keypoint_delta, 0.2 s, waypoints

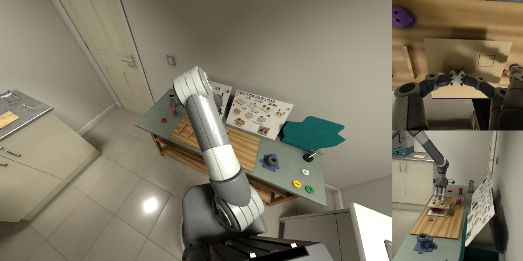R 114 792 601, 3 100 -2, 89 -4 -44, 23, tips 0 -26 158, 30 116 164, 0 20 160, -30 119 162. Base. Camera 906, 0 80 61, 100 0 0

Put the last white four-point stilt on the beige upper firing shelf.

R499517499502500500495501506t500501500i500500500m500499500r500500500 B500500500
